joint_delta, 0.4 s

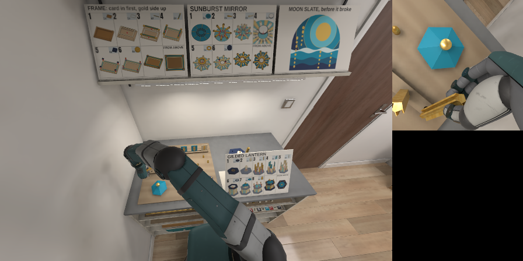R joints -53 60 68 51 -134, 468 491 951, 61 10 -78, -78 -9 -62, 5, tips 15 38 123, 23 59 124, 6 57 124. Torso joints 748. Base. Camera 23 174 1706, 74 1 -68, 1 -100 0

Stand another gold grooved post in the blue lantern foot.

R515438540533493495t500506498i500496499m500497498 B500500500
